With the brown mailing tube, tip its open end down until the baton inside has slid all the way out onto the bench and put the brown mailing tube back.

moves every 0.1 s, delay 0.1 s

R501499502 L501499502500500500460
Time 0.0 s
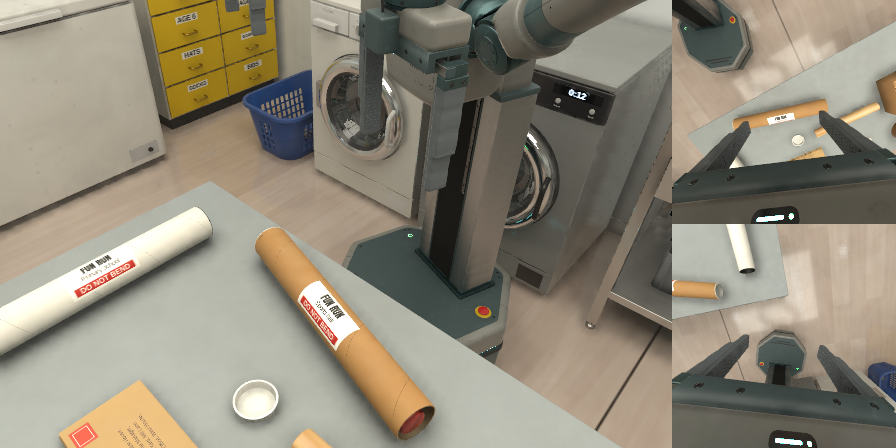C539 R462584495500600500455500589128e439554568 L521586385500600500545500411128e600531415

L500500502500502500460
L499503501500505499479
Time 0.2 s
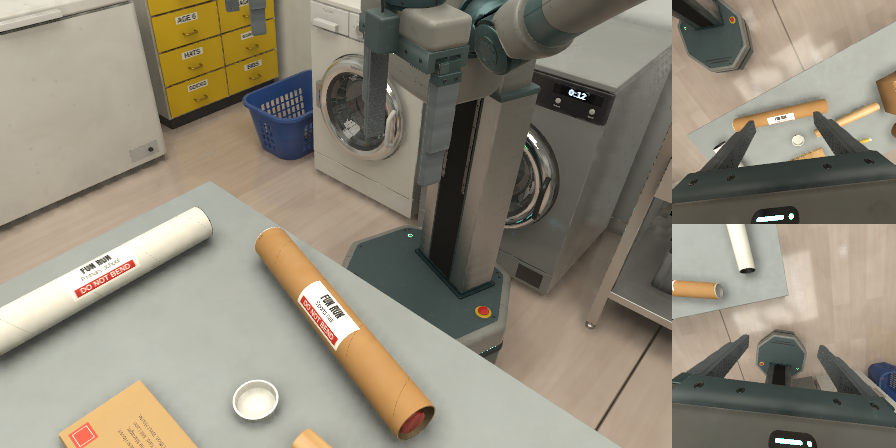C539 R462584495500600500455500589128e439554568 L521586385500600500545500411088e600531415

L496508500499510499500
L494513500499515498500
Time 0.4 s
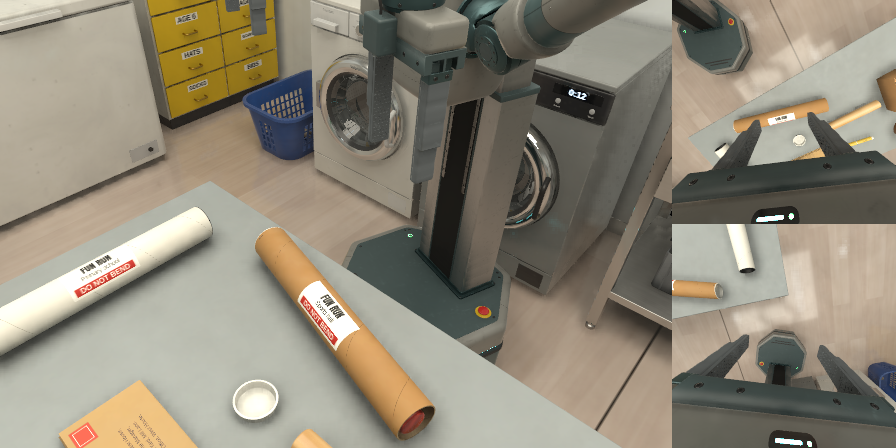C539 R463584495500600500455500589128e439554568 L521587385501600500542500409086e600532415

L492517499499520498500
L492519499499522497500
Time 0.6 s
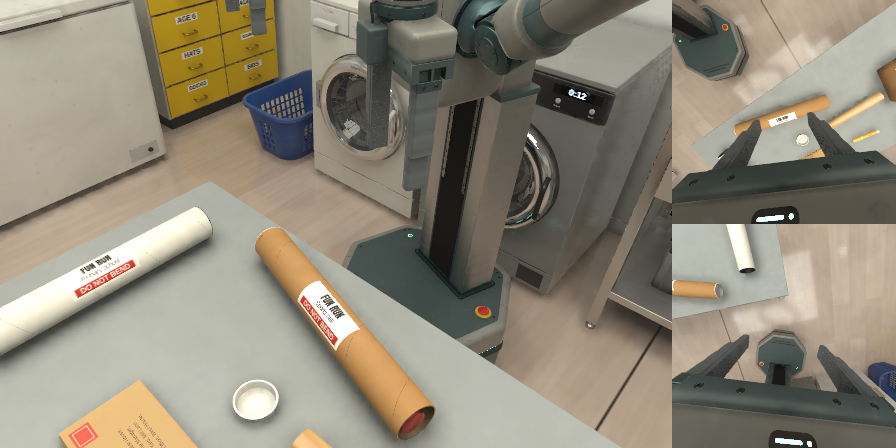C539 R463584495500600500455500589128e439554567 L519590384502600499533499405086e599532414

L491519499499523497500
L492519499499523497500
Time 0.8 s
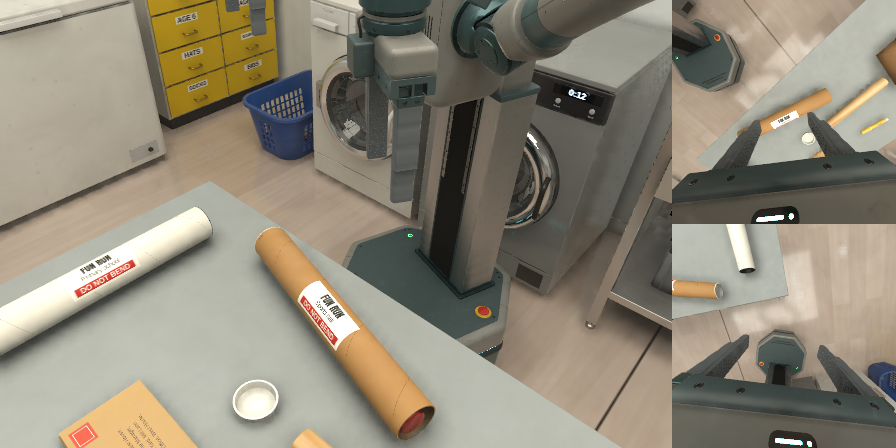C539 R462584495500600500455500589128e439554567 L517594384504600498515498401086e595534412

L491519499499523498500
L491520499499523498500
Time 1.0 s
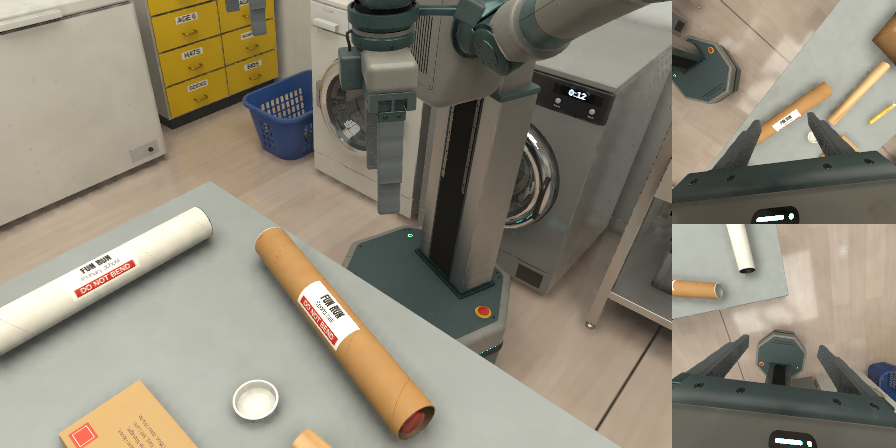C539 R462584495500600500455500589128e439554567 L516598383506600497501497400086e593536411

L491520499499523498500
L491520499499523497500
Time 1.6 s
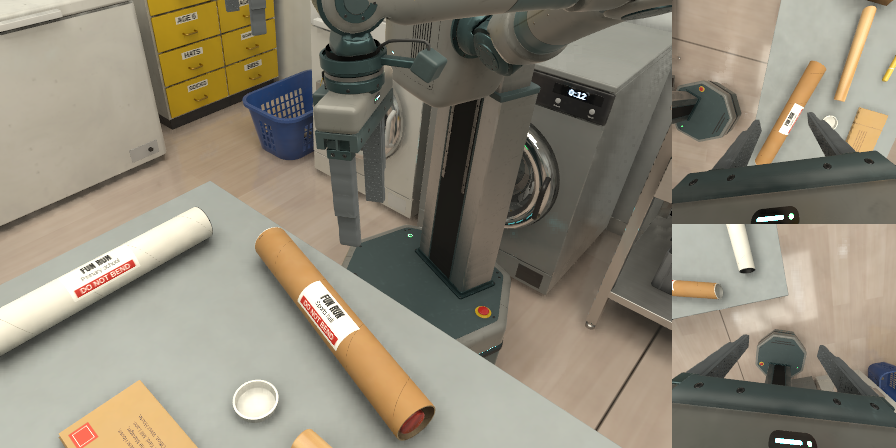C539 R462584495500600500455500589128e439554568 L510610382509599493457497410086e587540408

L491524498499523498500
L491525498499523497500
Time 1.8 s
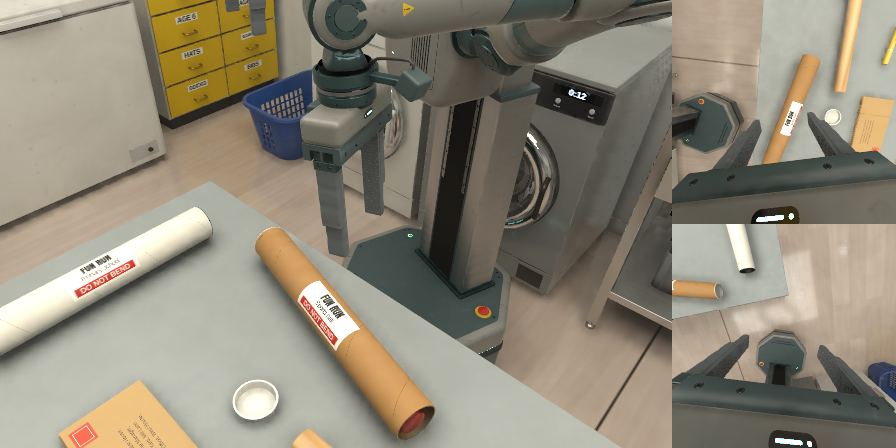C539 R462584495500600500455500589128e439554568 L509614381509599491445497417086e586541407

L490528499499523497500
L491531499499523497500
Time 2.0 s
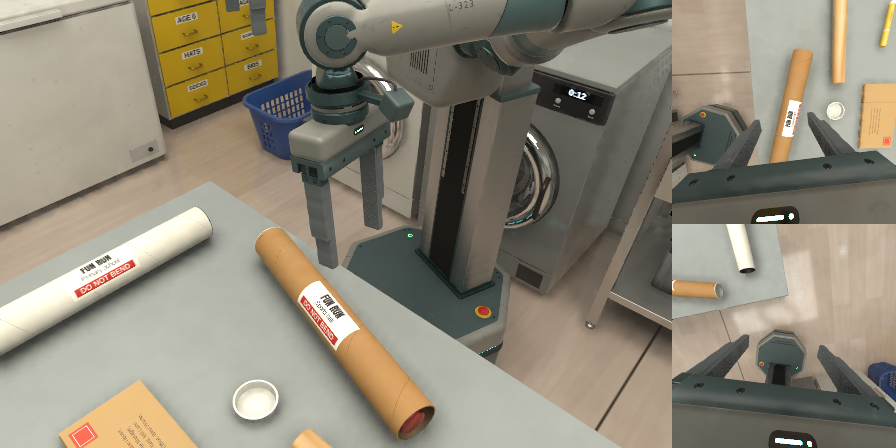C539 R463584495500600500455500589128e439554568 L507618381510599490436498423086e585542407

L491537499499522498500
L492543499499520499500
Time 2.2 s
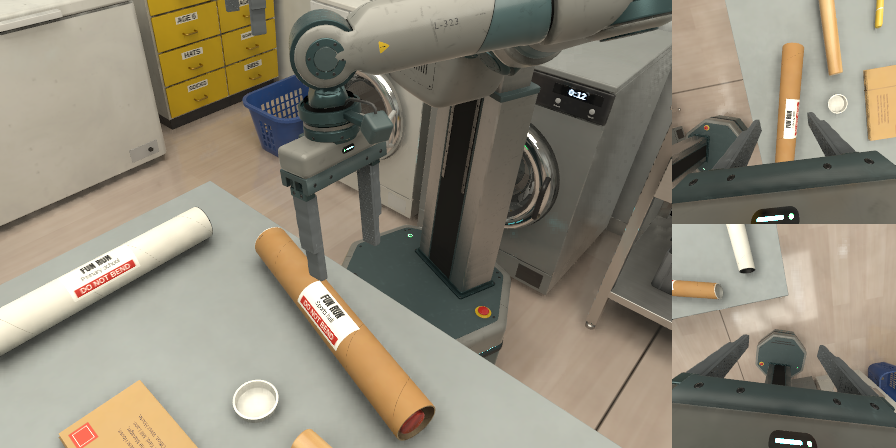C539 R462584495500600500455500589128e439554568 L505626380510599487423499436086e581545405

L494541499499515499500
L497533500500509499500
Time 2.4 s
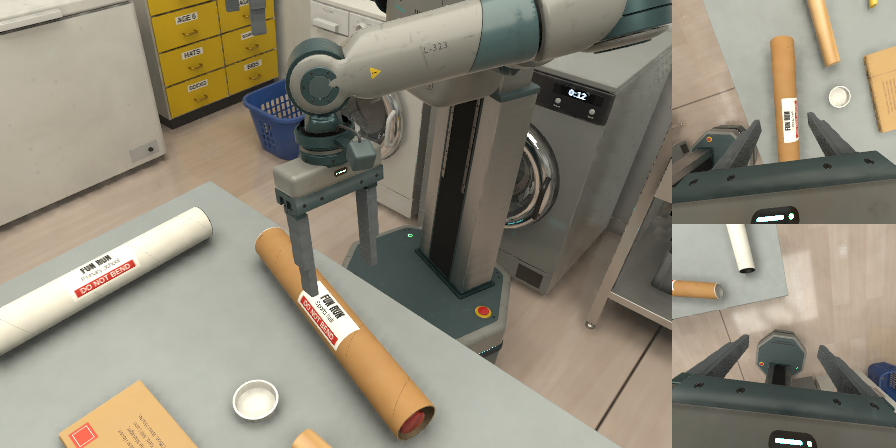C539 R462584495500600500455500589128e439554568 L504632380510599486418500443086e580547405

L499520501500504500500
hold
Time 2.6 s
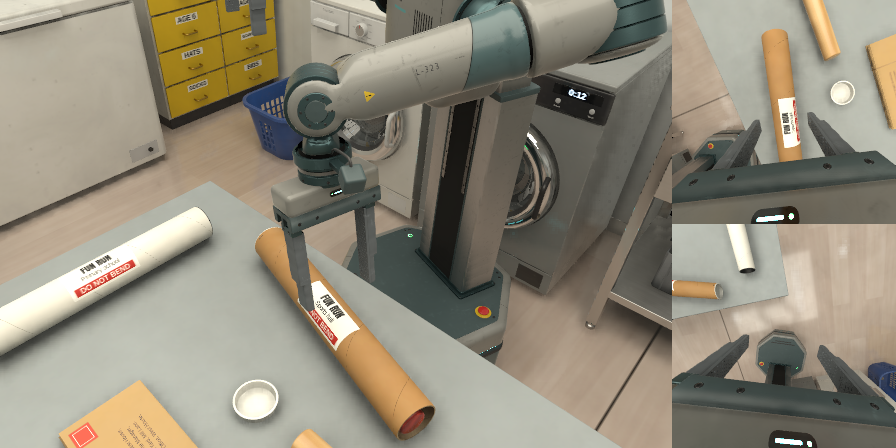C539 R462584495500600500455500589128e439554567 L503639379510599486415501447086e578550403

hold
hold
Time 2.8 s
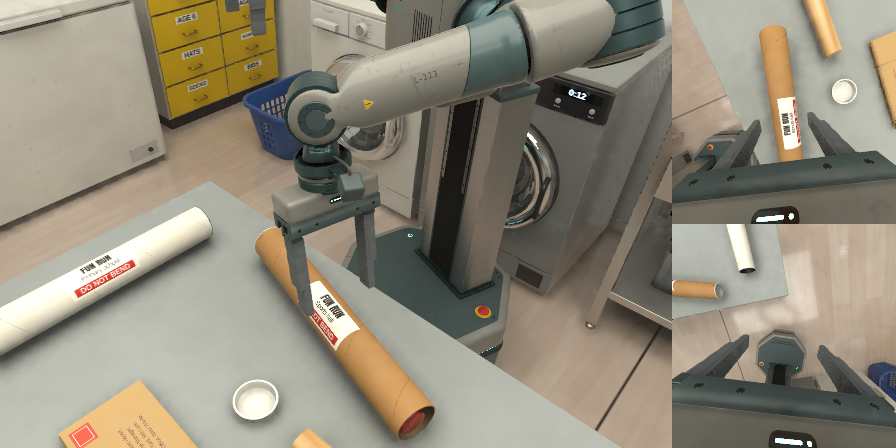C539 R462584495500600500455500589128e439554568 L503640380509599486415500448086e579550403

hold
hold
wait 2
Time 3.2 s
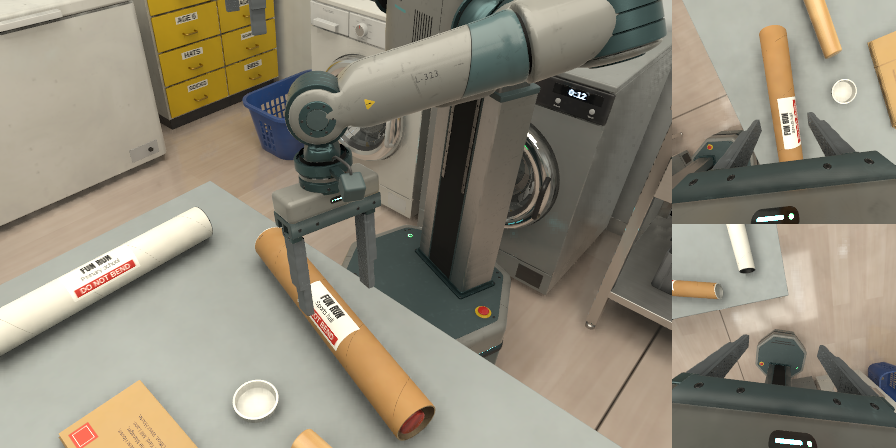C539 R462584495500600500455500589128e439554568 L503640380509599486415500447086e579550403

L501497503
hold
hold
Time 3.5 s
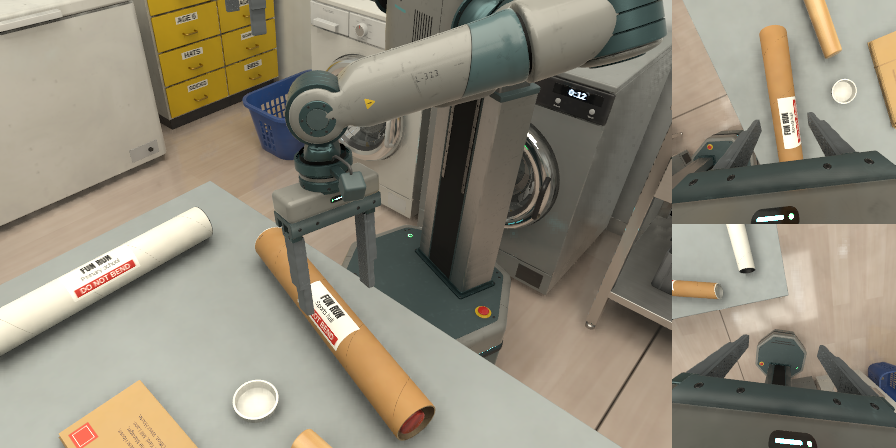C539 R462584495500600500455500589128e439554568 L503639380509599486415500447086e579550403

hold
hold
L500504500
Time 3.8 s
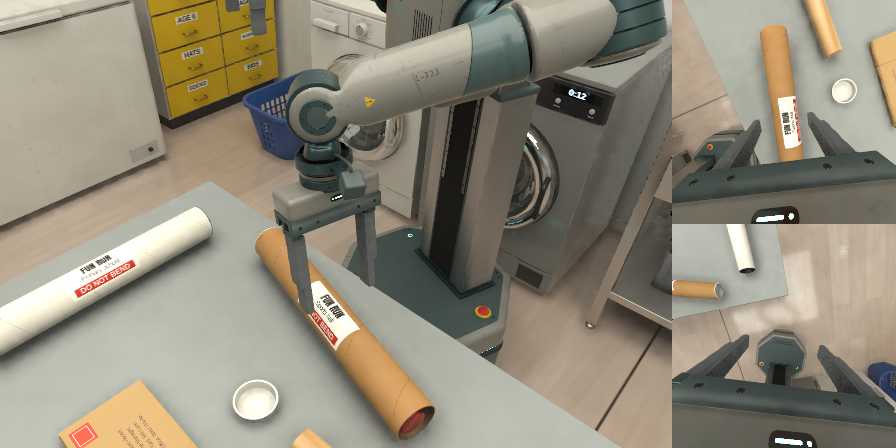C539 R462584495500600500455500589128e439554568 L503639380509599486415500447086e579550403

L500512500
L501524499499501500500
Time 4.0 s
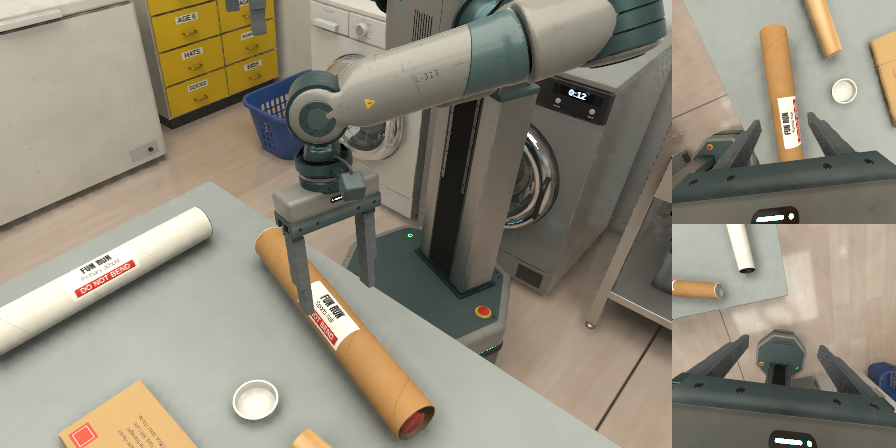C539 R463584495500600500455500589128e439554568 L503641380509599486415500447086e579551403

L502533498
L502536499
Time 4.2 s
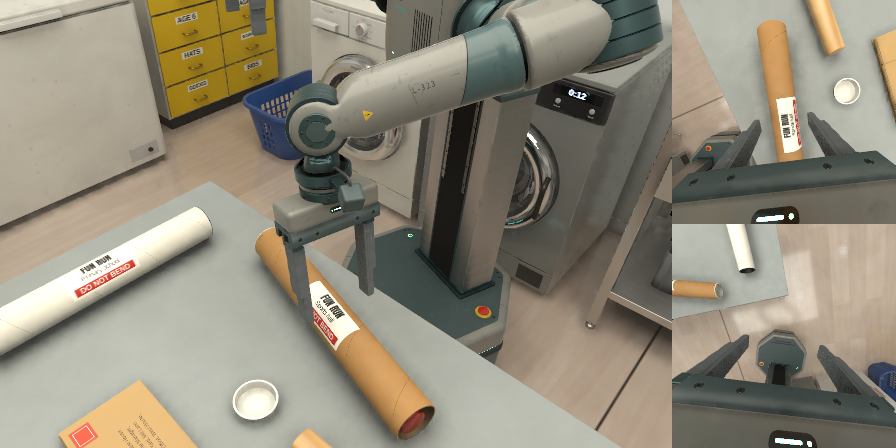C539 R462584495500600500455500589128e439554567 L503645379509598485415500448086e578552403

L501533500500500500500
L500524501
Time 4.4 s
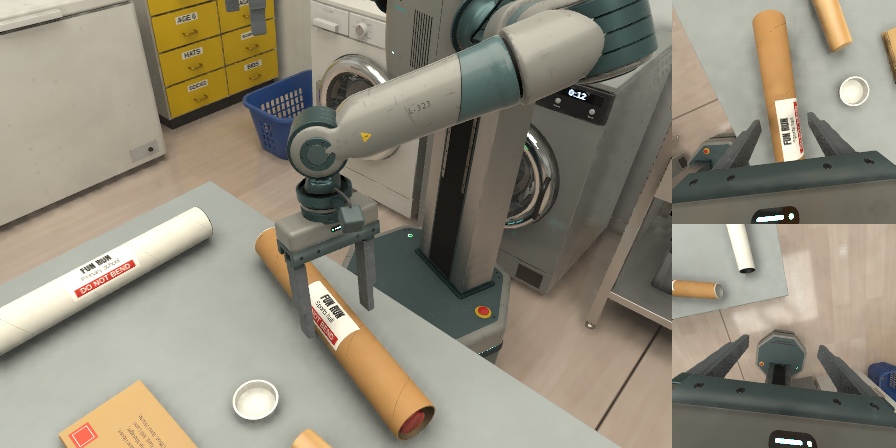C539 R462584495500600500455500589128e439554567 L504652379509598485415500448086e577554402

L500516501
hold
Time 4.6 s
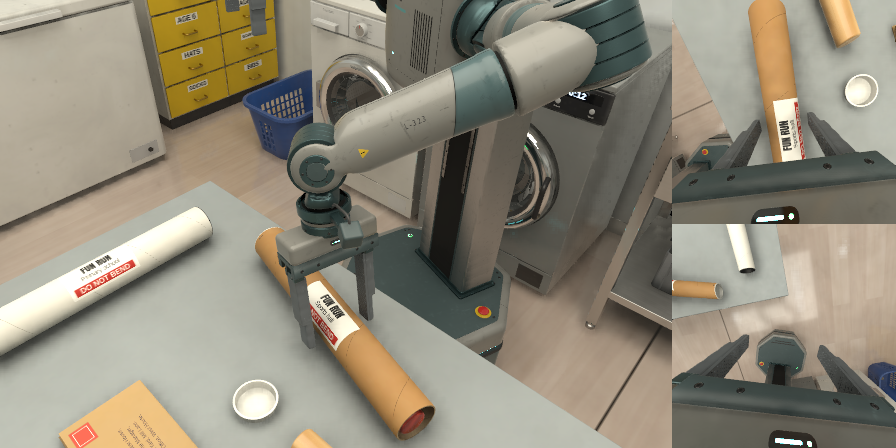C539 R462584495500600500455500589128e439554568 L503657379509598485415500448086e575557401

hold
L501499502
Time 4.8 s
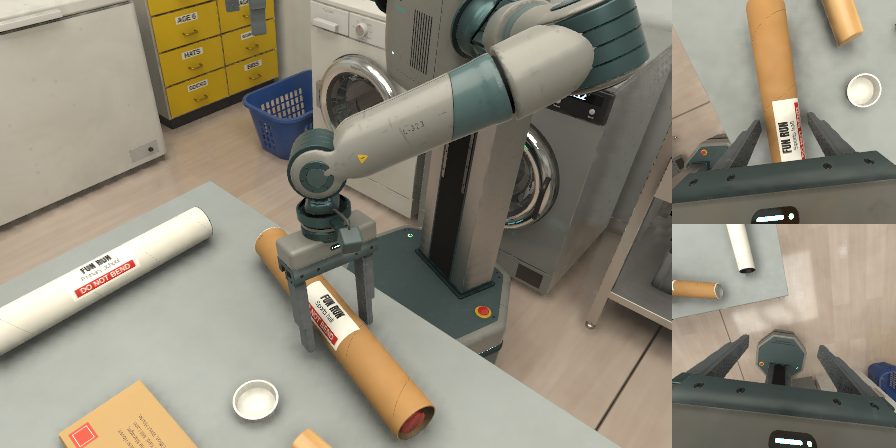C539 R462584495500600500455500589128e439554568 L503658379509598485415500448086e575557401

hold
hold
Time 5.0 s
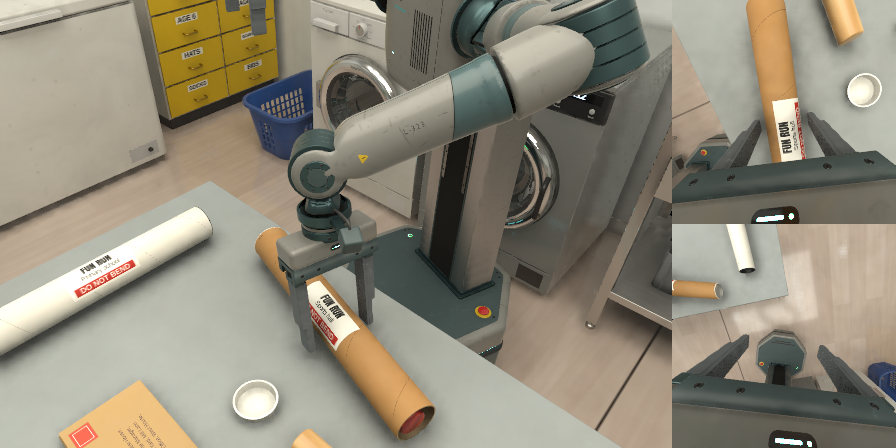C539 R462584495500600500455500589128e439554568 L504658379509598485415500448086e575557401

L500498501500500500460
L500498501500500500460
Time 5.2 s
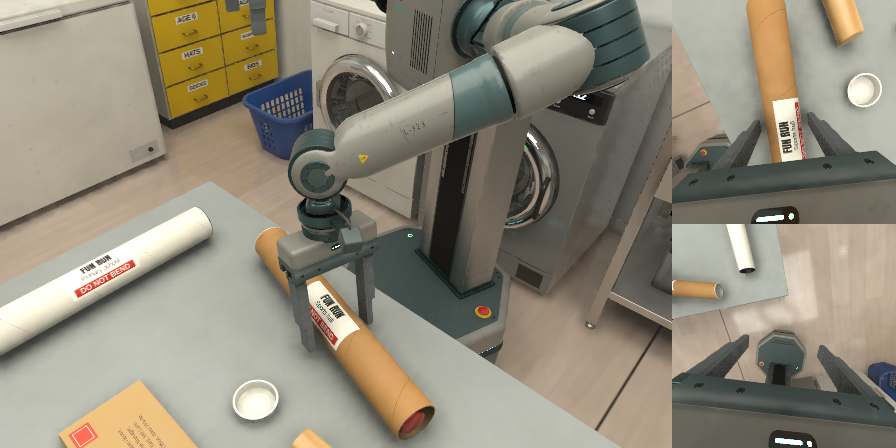C539 R462584495500600500455500589128e439554568 L504658379509598485415500448086e575557401

L501499501500500500460
L501499501500500500460
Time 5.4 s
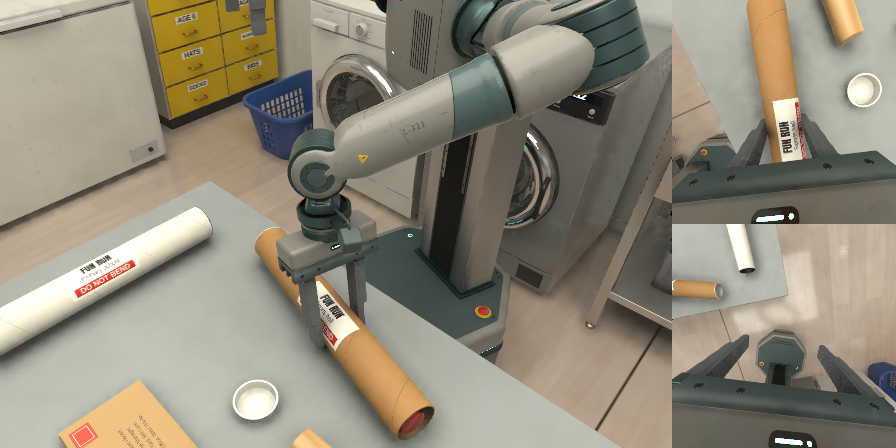C539 R462584495500600500455500589128e439554568 L504658379509598485415500448059e575557401

L501497501500500500490
L501490501500500500490
L501481501500500500490
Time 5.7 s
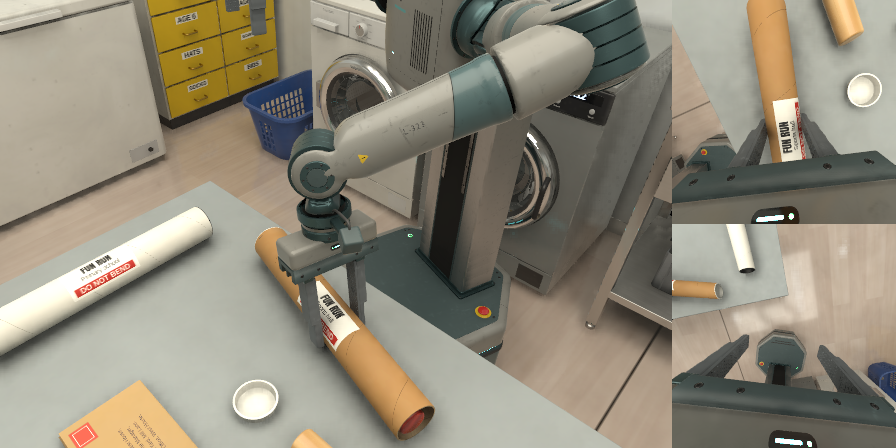C539 R462584495500600500455500589128e439554568 L504658379509598485415500448059e575557401

L506469497
L515461493499499500500e520494501
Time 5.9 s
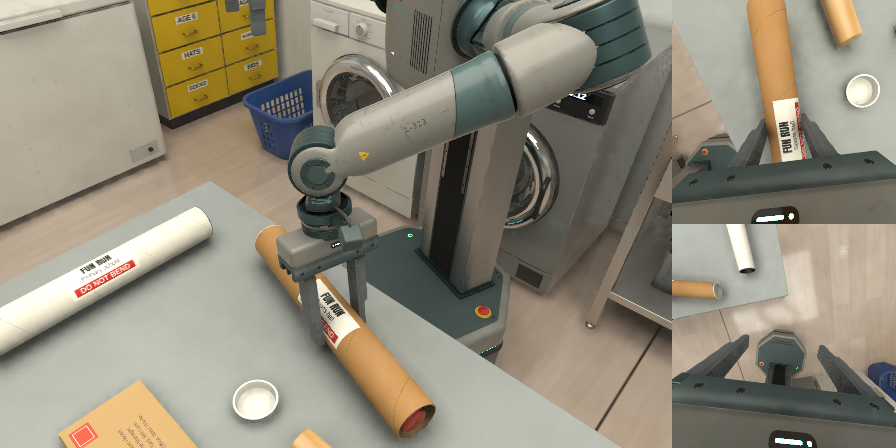C539 R462584495500600500455500589128e439554567 L504654378509599486415500448059e577555401

L530466483500497500500
L543476475501495501500
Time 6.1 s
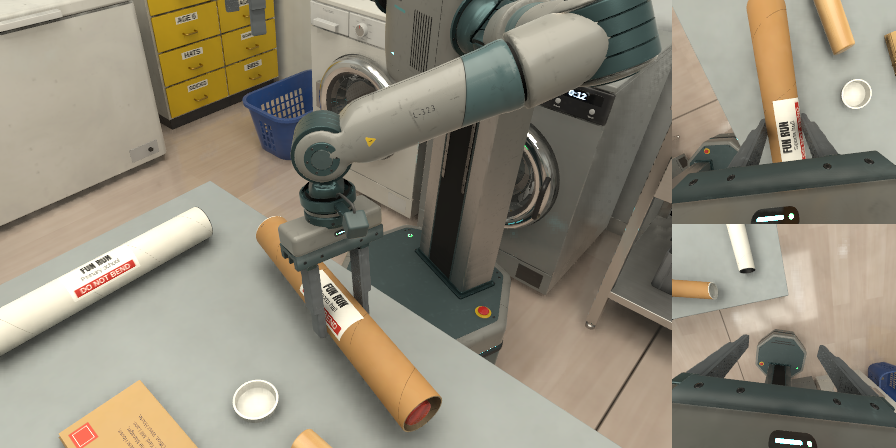C539 R462584495500600500455500589128e439554568 L507647377509598485415500447059e583555401

L553488468501494501500
L556493466501493500500
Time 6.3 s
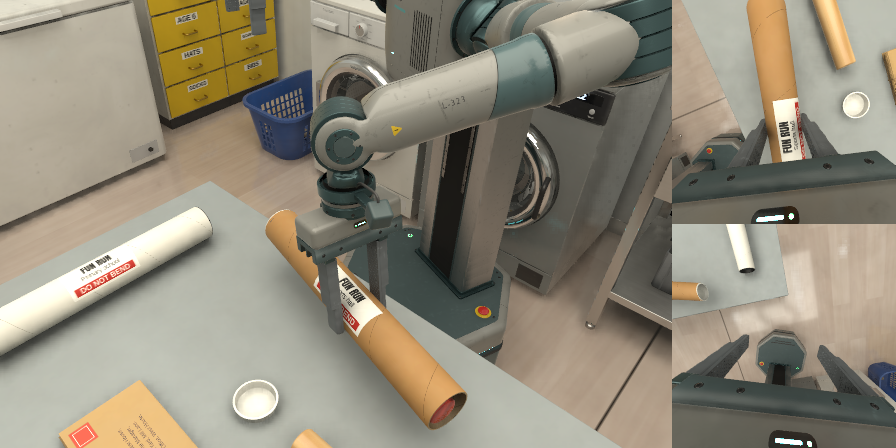C539 R462584495500600500455500589128e439554567 L515644372508599487417500445059e593558400

L556496466500494500500
L556496466500494500500
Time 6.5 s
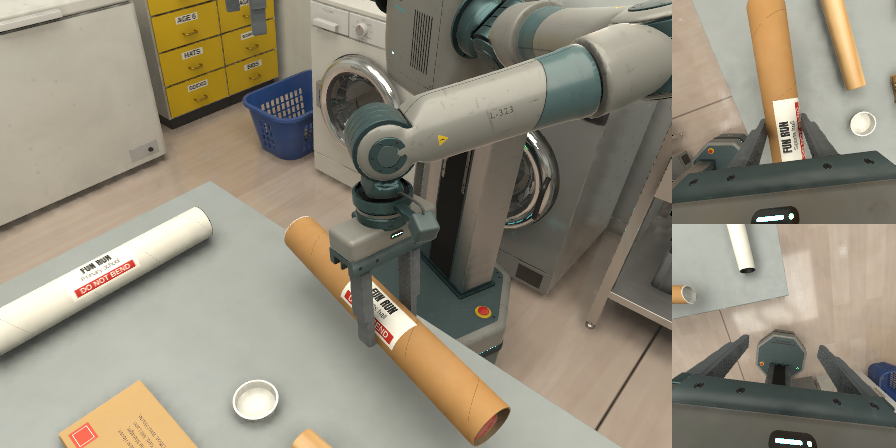C539 R463584494500600500455500589128e439554568 L525643365509599488419500441059e601562400

L555495467502494501500
L554494468505494503500
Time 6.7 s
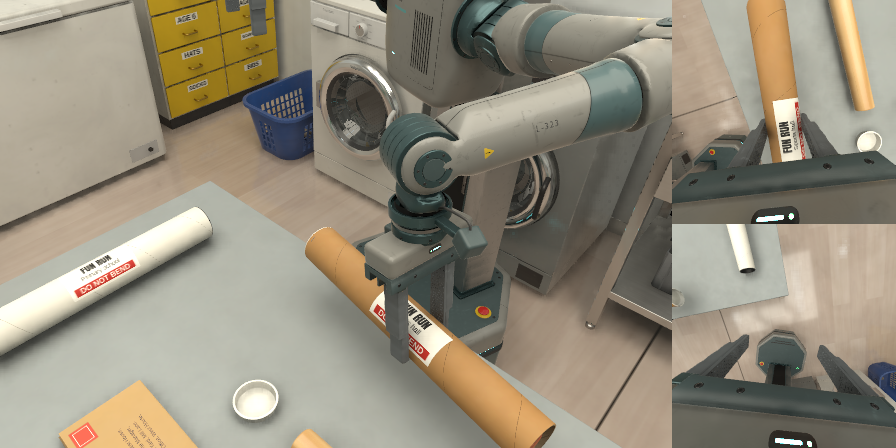C539 R462584495500600500455500589128e439554568 L535643359508599488421499439059e609567400

L544492473509495507500
L533490478512497510500
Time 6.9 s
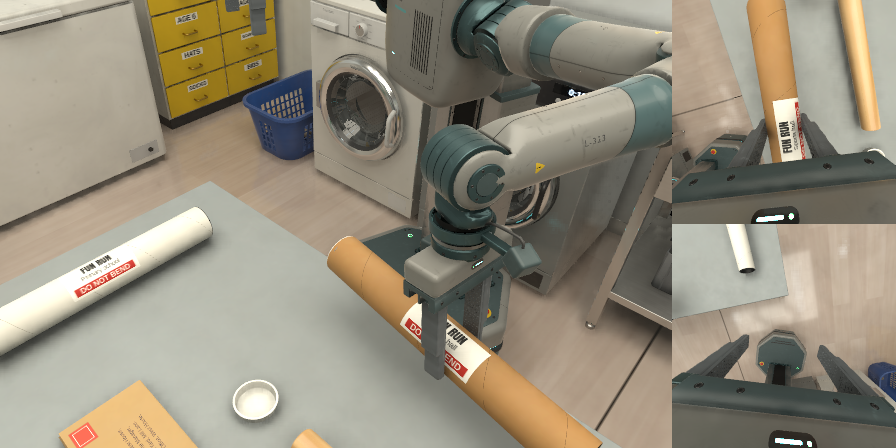C539 R462584495500600500455500589128e439554568 L544642353506600493423500436059e616573401

L521486485515498513500
L514483489516499514500
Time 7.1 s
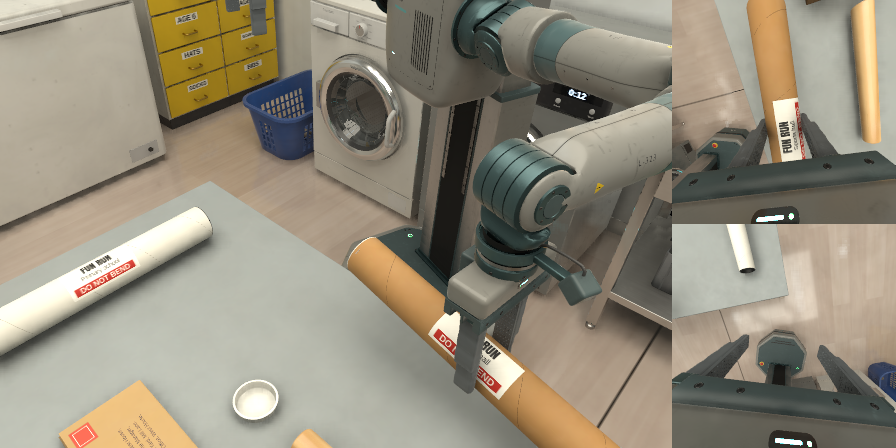C539 R463584495500600500455500589128e439554568 L549641350501600499424500435059e617575401

L511481491516499514500
L510479491515500513500
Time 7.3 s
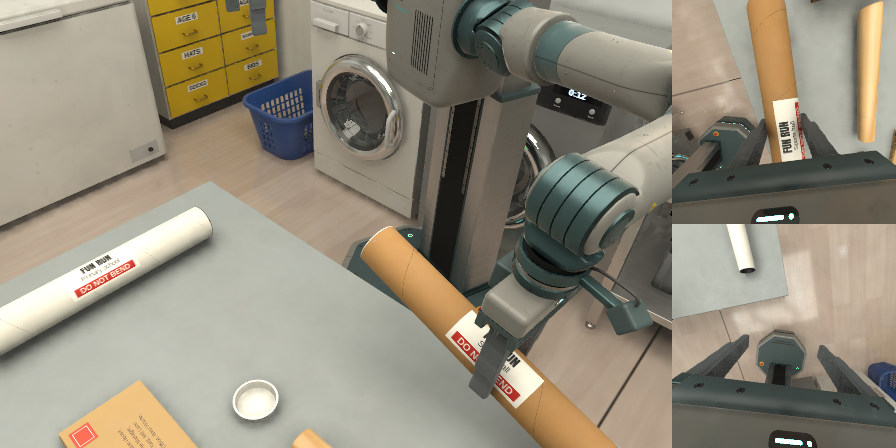C539 R462584495500600500455500589128e439554568 L552638347489599513425500434059e617576401

L509480492511500510500
L506484494508500507500
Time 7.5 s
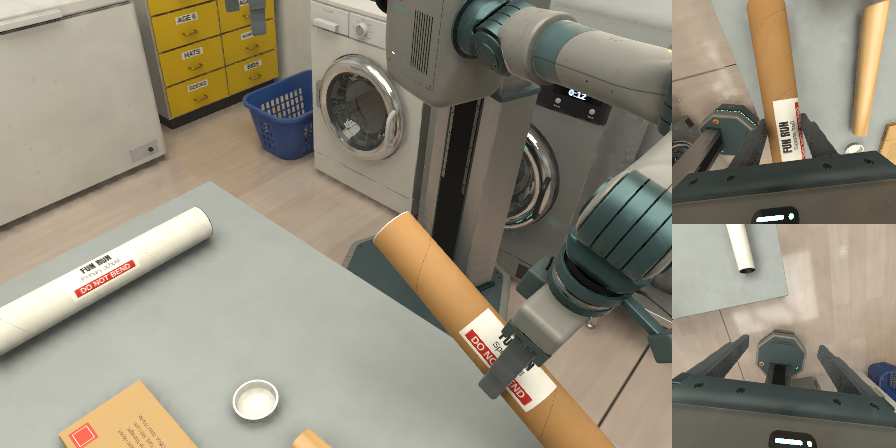C539 R462584495500600500455500589128e439554568 L553636346483596520425500434059e616575400

L504491498504500504500
hold
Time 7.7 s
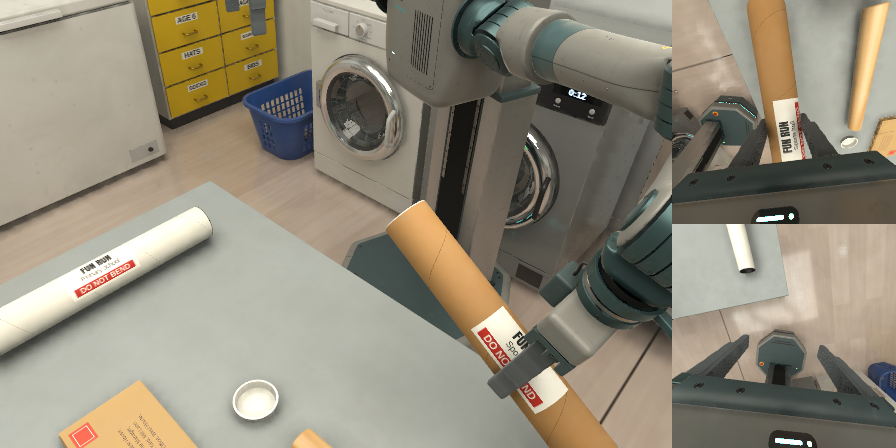C539 R462584495500600500455500589128e439554568 L554633344478594525425500434059e614574400

hold
L501498502
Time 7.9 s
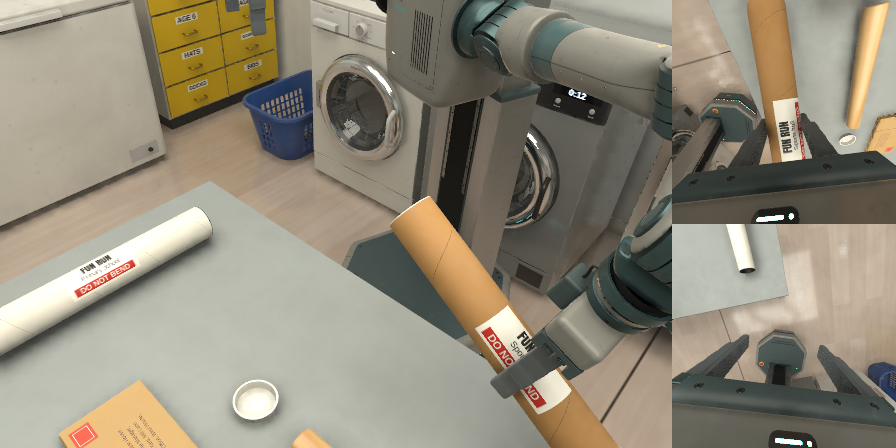C539 R462584495500600500455500589128e439554568 L555632344477593527425500434059e613573400

hold
hold
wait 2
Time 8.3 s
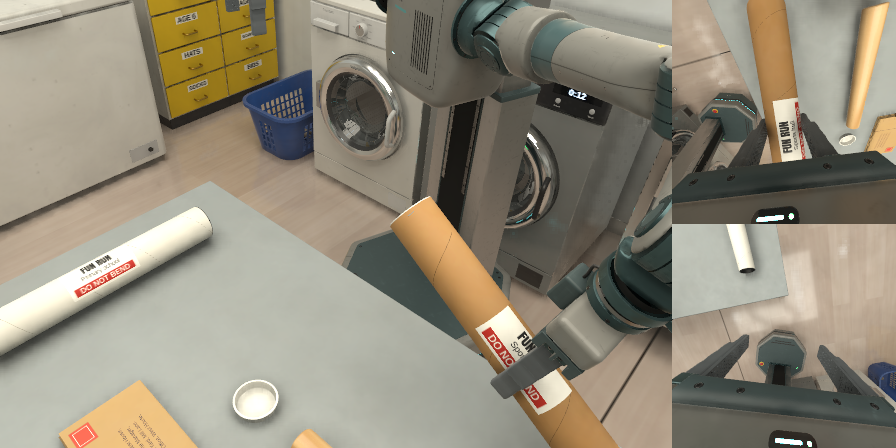C539 R462584495500600500455500589128e439554568 L555632343477594527425500434059e613573400

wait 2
L498494506
L494489511
L487482519
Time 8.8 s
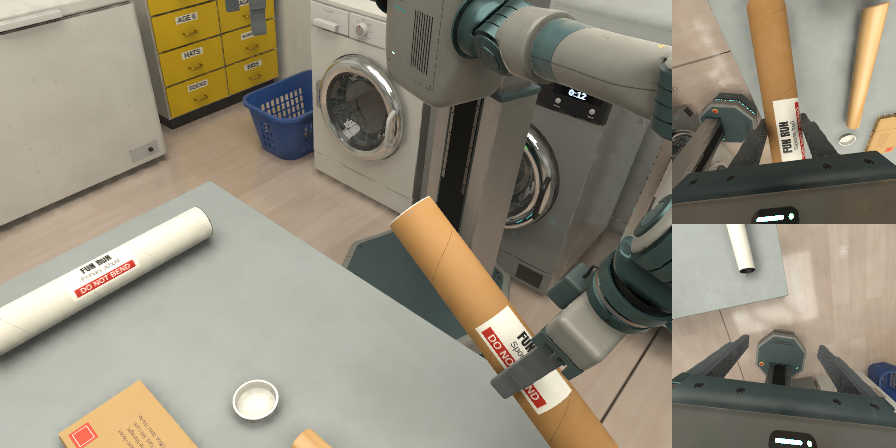C539 R462584495500600500455500589128e439554568 L554632344477594527425500434059e614573400

R500499502 L480476527
L475474532499500500500
